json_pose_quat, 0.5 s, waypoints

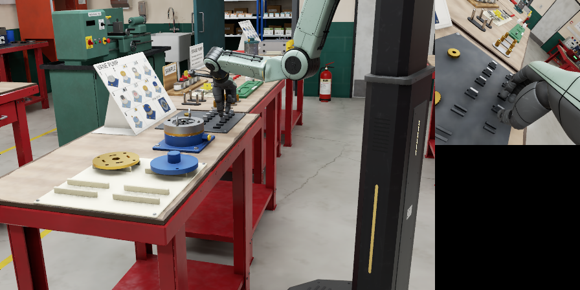R 597 -125 50, 1 -5 -100, 33 -94 5, 26, tips 19 34 148, 31 79 150, 8 79 150, -13 49 80. Base. Camera -507 1352 490, 58 -76 -30, -80 -60 -2
{"arm": {"position": [0.597, -0.125, 0.050], "rotation": [0.024, 0.985, 0.169, 0.003], "gripper": 0.026, "thumb": [0.019, 0.034, 0.148], "index": [0.031, 0.079, 0.150], "middle": [0.008, 0.079, 0.150], "ring": [-0.013, 0.049, 0.080]}, "base": [0.000, 0.000, 0.000]}

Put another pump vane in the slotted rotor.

{"arm": {"position": [0.597, -0.124, 0.034], "rotation": [0.027, 0.985, 0.169, 0.004], "gripper": 0.010, "thumb": [0.019, 0.040, 0.148], "index": [0.031, 0.067, 0.150], "middle": [0.008, 0.069, 0.150]}}
